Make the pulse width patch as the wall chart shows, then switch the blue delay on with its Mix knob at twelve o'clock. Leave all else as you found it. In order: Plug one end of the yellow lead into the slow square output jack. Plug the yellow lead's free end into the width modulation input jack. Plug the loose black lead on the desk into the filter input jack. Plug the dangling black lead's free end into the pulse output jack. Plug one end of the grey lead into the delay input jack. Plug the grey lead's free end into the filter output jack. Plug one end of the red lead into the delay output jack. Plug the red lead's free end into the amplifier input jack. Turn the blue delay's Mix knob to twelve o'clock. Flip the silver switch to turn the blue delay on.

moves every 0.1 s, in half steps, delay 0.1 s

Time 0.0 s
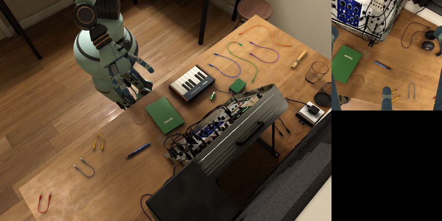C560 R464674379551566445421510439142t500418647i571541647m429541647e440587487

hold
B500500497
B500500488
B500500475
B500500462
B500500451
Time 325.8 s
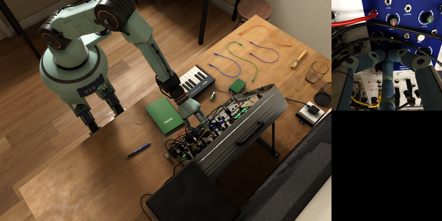C560 R532737362556550435581451533007t500487646i510505646m491507646e457629418

Rt500493501i507505501m492502501
Ri504503500
Rt500496501i501501500m499501500
hold
Rt500497501
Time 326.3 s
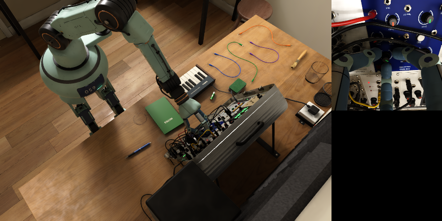C560 R533737362556550435581451532020t500482646i515509646m484509647e457629418

hold
hold
R498500501495498503500
R498500501479482523500t500498501
R498502501460466545500
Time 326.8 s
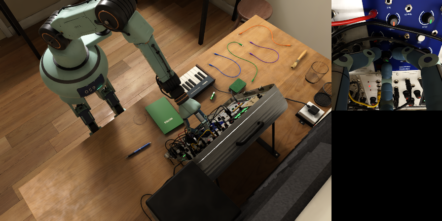C560 R532737362557550434582459540020t500481647i515509646m484509646e457629418

R498500501451458555500
R500500500451456557500t500501500
R500500500451458557500t500502499
R500500500454460552500
R500500500472474532500
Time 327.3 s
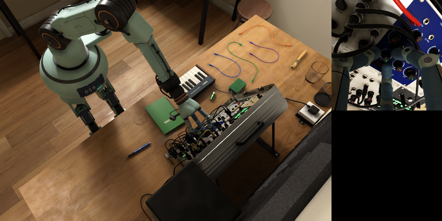C560 R532737362557550434563526574020t500482647i515509646m484509646e457629418

R500500500490492512500i501499501
hold
hold
Rt500504500i495497500m504498500
hold
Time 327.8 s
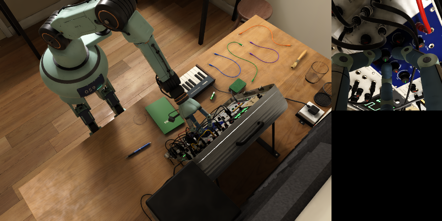C560 R532737362556550434558532575018t500483646i515508647m485509646e457629418

Rt500504500i495497499m504498500
Rt500504500i495497499m504497500
Rt500505500i495497500m504497500
Rt500499500i498499500m504497500
Rt500502499m501499499
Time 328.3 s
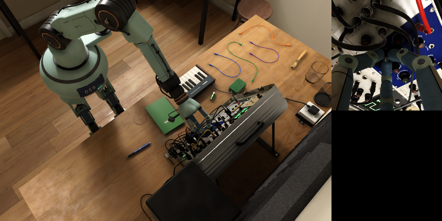C560 R532737362556550434558532574008t500487647i509505648m490506647e457629418

Rt500509496i490494494m510494494
Rt500516493i482490488m517490489
Ri483490489m516491490
hold
Rt500513493
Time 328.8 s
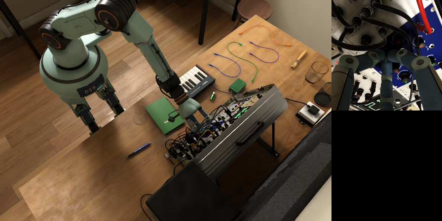C560 R532737362556550434559532574005t500488647i508505647m491505646e457629418

hold
hold
R500500500503502497500
R500500500519516478500
R500500500537532458500
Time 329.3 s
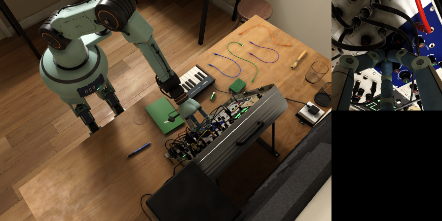C560 R532737362556550434564524573005t500488647i508505647m491506646e457629418

R500502500546540448500
R500500500546540448500t500515492i482490488m517489489
R500500500546540446500t500516491i479489486m518487487
R500502500543538450500t500518490i477488484m520486485
R500502500527524470500i477489484
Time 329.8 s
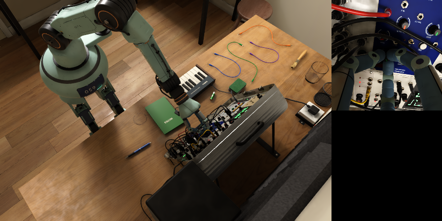C560 R532736362557550434582461541004t500489646i509503647m493507646e457629418

R500502500509508490500
hold
hold
R499502502515512483500
R499502502527524470500
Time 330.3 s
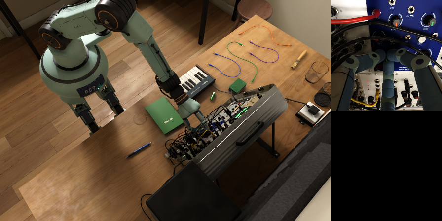C560 R532736362557550434581450532004t500489646i509503647m493507646e457629418

R499502502521518477500
hold
R499502502
hold
R500500500500500500500
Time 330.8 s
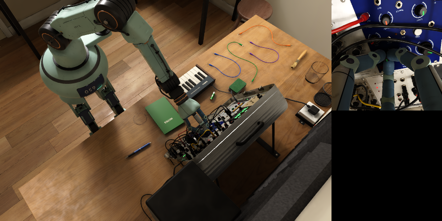C560 R532736362557550435577440521004t500489646i509503647m493508646e456629418

hold
hold
hold
R500500500500500500500
hold
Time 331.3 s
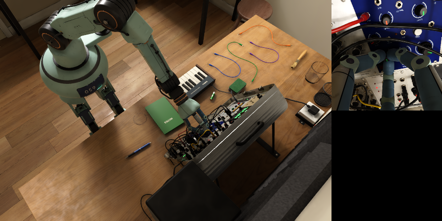C560 R532736362558550436577440522004t500489646i509503647m493507646e456629417

hold
hold
hold
Rt500514492i480491487m516487488
Rt500505497i491497494m505493495
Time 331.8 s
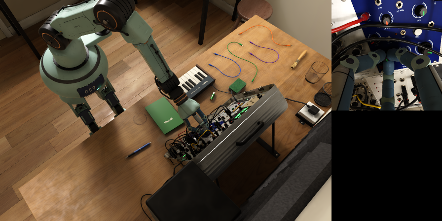C560 R532736362558550436577440522004t500489646i509503647m493507646e456629417

Rt500495500i503504499m494500500
Rt500493500i506506500m491502501
Rt500492500i507506500m490502501
Rt500493501i506505501
Rt500494501m497501500
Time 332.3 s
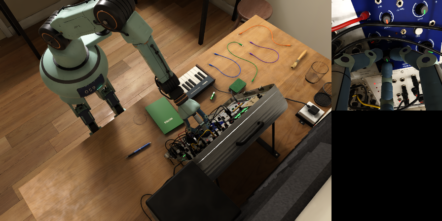C560 R532736361558550436577440522017t500483646i514507645m484509646e456629417

Ri505505502
Rt500495501
Rt500495501i505506502m501500500
hold
Ri505507503
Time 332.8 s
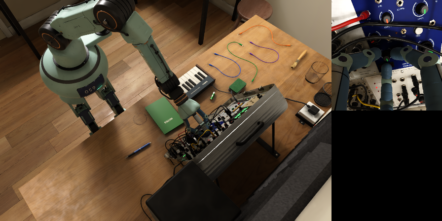C560 R532736361558550436577440522019t500482646i514507645m484509646e456629417

Ri506507503
Ri506508503
hold
Rt500501500i500502501m503498499
Rt500507497i492497496m510494495
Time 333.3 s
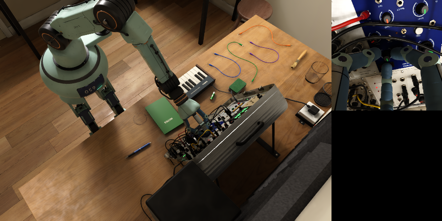C560 R532736361558550436577440522019t500482646i515507645m485509646e456629417

Rt500513494i485493492m517490490
Rt500514493i481490489m519489488
Rm514492491
Rm513492492
R499502504491496510500t500509495i487493492m512493493
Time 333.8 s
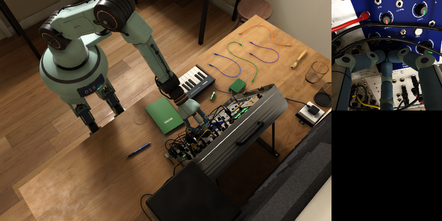C560 R532736362558550436577440522005t500488644i509505643m492505643e456629417

R499502504477486525500t500508496i489493493m510494494
R499502504469476535500t500507497i490494495m509495495
R499502504467472536500t500506498i492495496m508495496
R498502501466472538500t500505498i494495497m508497497
R499502502466470538500t500504499i496496498m506498498
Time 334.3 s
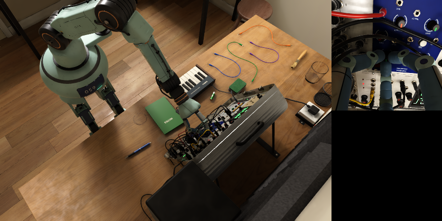C560 R532737362556550434582474551006t500488644i507507644m490503644e457629418

R499502502475478528500t500502500i499496499m505500499
R500502500490490514500t500501500i501497500m503501499
Ri501498500m503501500
Rt500501500i502498501m502502500
Rt500499500i502499501m501502500
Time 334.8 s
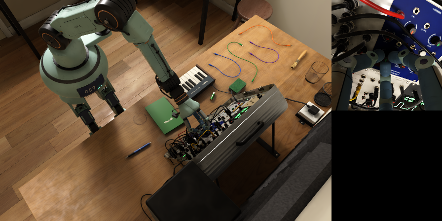C560 R532737362556550434579491561008t500487645i508507645m489504645e457629418

Rt500504498i496496498m507498497
Rt500510495i488492493m514494492
R500500500t500513494i485490490m517492490
Rt500509496i489493493m514494493
hold
